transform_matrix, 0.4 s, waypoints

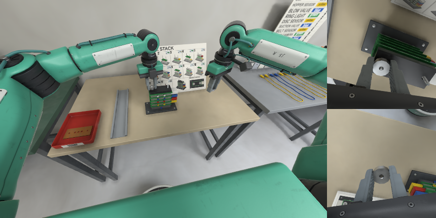R 502 -318 191, 0 0 -100, -41 91 0, 26. L 612 -47 158, 1 0 -100, 18 -98 0, 26. Base. Camera 135 -16 499, 67 -13 -73, -19 -98 0
right matrix: -0.913 -0.407 -0.003 0.502 -0.407 0.913 0.001 -0.318 0.003 0.002 -1.000 0.191; gripper: 0.026
left matrix: 0.983 0.181 0.006 0.612 0.181 -0.983 0.005 -0.047 0.007 -0.004 -1.000 0.158; gripper: 0.026
base: 0.000 0.000 0.000

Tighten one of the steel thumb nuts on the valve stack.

right matrix: -0.919 -0.394 -0.002 0.502 -0.394 0.919 0.001 -0.318 0.001 0.002 -1.000 0.191; gripper: 0.000
left matrix: 0.740 -0.673 -0.002 0.609 -0.673 -0.740 0.004 -0.049 -0.004 -0.002 -1.000 0.158; gripper: 0.000
